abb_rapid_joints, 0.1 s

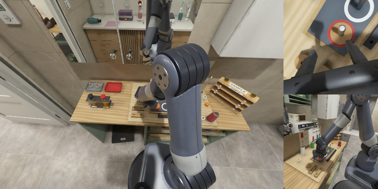R joints -41 38 106 -42 35 -75, 420 199 65, 35 -20 -92, -50 -87 0, 66. Torso joints 481. Base. Camera 12 171 718, 58 14 -80, 23 -97 0
MoveAbsJ [-40.8,38.3,106.1,-41.7,35.0,-74.8], vmax, fine, tool0;
g_MoveTo 66.2;
Set_torso [480.6];
Set_base [0.0,0.0,0.0];

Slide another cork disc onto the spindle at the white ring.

MoveAbsJ [-38.5,41.7,96.3,-16.5,39.0,-98.9], vmax, fine, tool0;
Set_base [-0.1,0.1,0.0];
